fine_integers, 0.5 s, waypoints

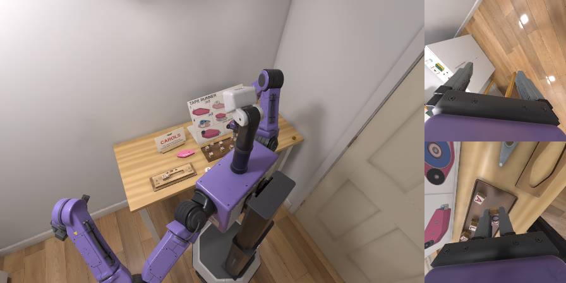R 315 -387 83, 0 0 -100, -97 -23 0, 19. L 359 588 285, 26 31 -91, -88 -32 -36, 94. Base. Camera -181 445 1142, 42 -50 -76, -73 -68 4
31533,-38684,8267,24663,-19459,-35,1942,35898,58838,28522,-22628,15184,-634,9400,0,0,0

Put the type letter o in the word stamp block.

33599,-35448,11785,24674,-19461,-41,0,35867,58847,28527,-22628,15182,-640,9400,18,1,-6
